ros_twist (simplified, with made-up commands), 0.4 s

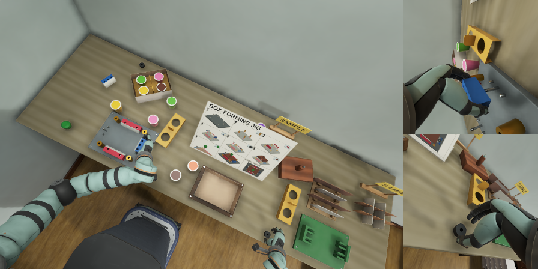R 409 -510 39, 0 1 -100, 91 -41 0, 39, tips 13 14 104, 18 65 106, 3 65 105. L 507 169 79, 0 62 -78, -100 0 0, 58, tips 14 -4 104, 18 -75 105, 4 -75 105. Base. Camera 381 -81 964, 32 3 -95, 42 -90 11

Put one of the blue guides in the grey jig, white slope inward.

right_twist: {linear: {x: 0.000, y: 0.000, z: -0.014}, angular: {x: -0.01, y: 0.00, z: -0.01}}
right_gripper: {position: 0.039}
right_thumb: {thumb_x: 0.000, thumb_y: 0.000, thumb_z: 0.000}
right_index: {index_x: 0.000, index_y: 0.000, index_z: 0.000}
right_middle: {middle_x: 0.000, middle_y: 0.000, middle_z: 0.000}
left_twist: {linear: {x: -0.001, y: 0.000, z: -0.025}, angular: {x: 0.00, y: 0.00, z: 0.00}}
left_gripper: {position: 0.043}
left_thumb: {thumb_x: 0.000, thumb_y: 0.000, thumb_z: 0.000}
left_index: {index_x: 0.000, index_y: 0.000, index_z: 0.000}
left_middle: {middle_x: 0.000, middle_y: 0.000, middle_z: 0.000}
cmd_vel: {linear: {x: 0.000, y: 0.000}, angular: {z: 0.000}}
